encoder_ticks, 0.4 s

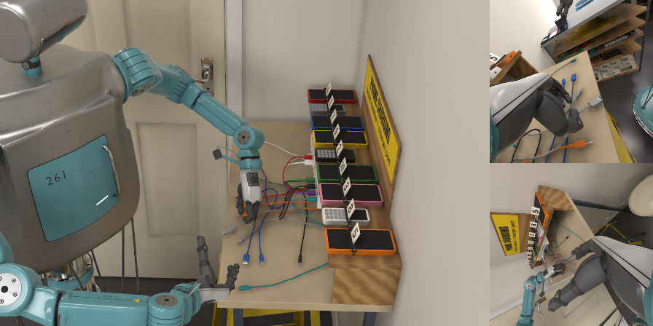R joints 55 7 -64 57 -60 63 -124, 433 125 201, -59 78 21, 35 48 -80, 96, tips 15 -12 123, 21 106 124, 4 106 125. L joints -41 49 24 109 86 -51 -40, 256 403 37, -11 -17 -98, -88 48 1, 8, tips 18 -31 107, 18 -64 108, 6 -43 74. Torso joints 416. Base. Camera 1093 -535 1072, -55 62 -56, 75 67 0
2670,2133,1319,2694,1370,2760,637,96,15,-12,123,21,106,124,4,106,125,1580,2604,2317,3291,3022,1463,1592,8,18,-31,107,18,-64,108,6,-43,74,416,0,0,2048

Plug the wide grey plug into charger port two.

2670,2132,1319,2692,1370,2761,636,96,15,-12,123,21,106,124,4,106,125,1532,2513,2285,3386,2766,1572,1783,8,18,-31,107,17,-64,108,6,-43,75,416,0,0,2048
